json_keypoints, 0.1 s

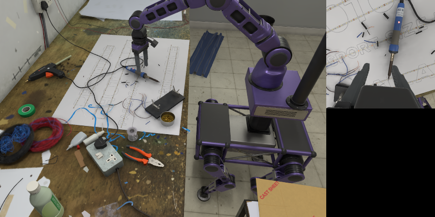R 619 -28 112, -2 1 -100, -46 -89 0, 48. Camera 380 970 860, 9 -69 -72, -99 -13 0
{"arm": {"points": [621.3, -29.6, 231.7, 634.4, 2.1, 111.7, 603.0, -58.4, 111.7]}}

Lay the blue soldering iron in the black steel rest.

{"arm": {"points": [649.4, -73.5, 222.6, 661.8, -41.2, 102.8, 629.4, -101.1, 102.6]}}
